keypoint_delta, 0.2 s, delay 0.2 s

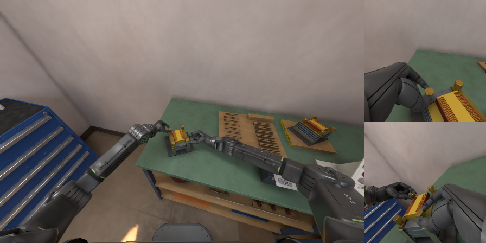R 34 523 372, -95 26 -19, -20 0 98, 4, tips 12 27 104, 14 51 105, 6 37 54, -8 34 49, -18 33 45. L -74 520 442, 68 71 16, 23 0 -97, 4, tips 13 -27 104, 13 -51 106, 5 -37 54, -8 -34 49, -18 -33 44. Base. Head 0 46. Camera 1464, 0 72 69, 100 0 0

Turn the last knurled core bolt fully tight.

R502500477489499549499499541t504529486i505474486m500501499r500501498l500501499 L498501516500499472509500464t503471486i506531483m500499499r500499499l500499499 B500500500 E501500
